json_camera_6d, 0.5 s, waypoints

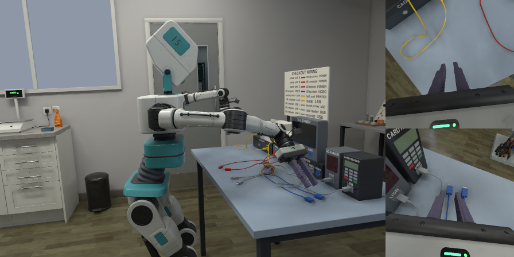R 465 216 1052, 35 79 -51, -89 12 -43, 29. L 231 26 1733, 15 98 13, -20 16 -97, 22. Base. Camera 444, -5 -99 -15
{"right": {"position": [0.465, 0.216, 1.052], "rotation": [0.282, -0.605, -0.745, -0.894, 0.117, -0.433], "gripper": 0.029}, "left": {"position": [0.231, 0.026, 1.733], "rotation": [0.968, -0.117, -0.222, -0.203, 0.156, -0.967], "gripper": 0.022}, "base": [0.000, 0.000, 0.000]}

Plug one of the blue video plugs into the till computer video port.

{"right": {"position": [0.481, 0.246, 1.027], "rotation": [0.296, -0.571, -0.766, -0.895, 0.114, -0.431], "gripper": 0.000}, "left": {"position": [0.231, 0.026, 1.733], "rotation": [0.968, -0.117, -0.223, -0.203, 0.156, -0.967], "gripper": 0.022}, "base": [0.000, 0.000, 0.000]}
